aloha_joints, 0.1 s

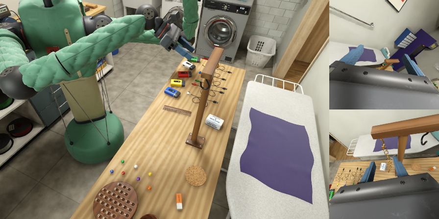R joints 96 -11 -70 86 -125 66 46, 665 518 467, 48 69 -55, 82 -57 -1, 50. L joints 27 73 45 120 66 -90 -140, 478 705 690, 97 19 -16, 24 -90 36, 110. Torso joints 591. Camera 1273 158 860, -64 28 -72, 36 93 4
[0.474, 1.277, 0.792, 2.087, 1.155, -1.568, -2.437, 1.00, 1.669, -0.190, -1.230, 1.501, -2.177, 1.152, 0.798, 0.45, 0.591]

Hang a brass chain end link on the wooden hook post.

[0.473, 1.278, 0.791, 2.087, 1.154, -1.567, -2.437, 1.00, 1.677, -0.190, -1.227, 1.499, -2.151, 1.174, 0.788, 0.45, 0.591]
